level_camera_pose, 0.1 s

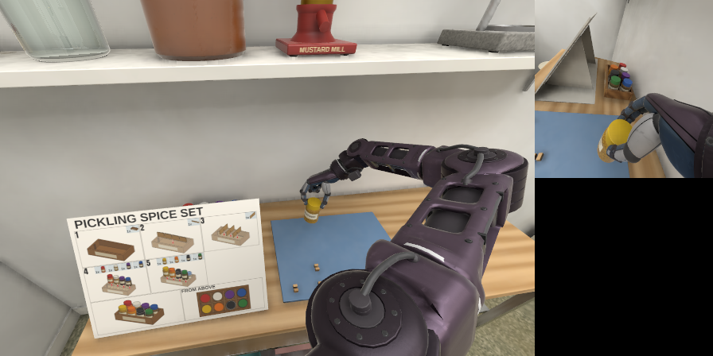R 141 457 452, -13 94 -31, -92 0 39, 36, tips 13 12 104, 20 60 105, 5 61 105, -8 34 51, -17 33 47. Base. Head -50 38. Camera 609, 0 62 78, 100 0 0
R535614363487594469408500539036t500500500i500500500m500500500r500500500l500500500 B500500500 E500500

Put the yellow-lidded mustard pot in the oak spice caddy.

R527606365488594468406500535021t501518497i499492498m500491497r500500498l500500498
